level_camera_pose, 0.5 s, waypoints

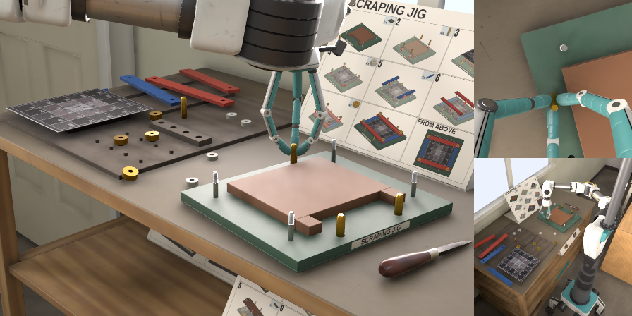R 99 453 1233, 0 100 0, -15 0 -99, 7, tips 0 -8 199, 9 6 199, -9 5 199. Base. Camera 508, 0 36 93, 100 0 0
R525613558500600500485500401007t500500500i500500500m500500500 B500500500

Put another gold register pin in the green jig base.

R525615558500600500485500401000i499499500m501500500
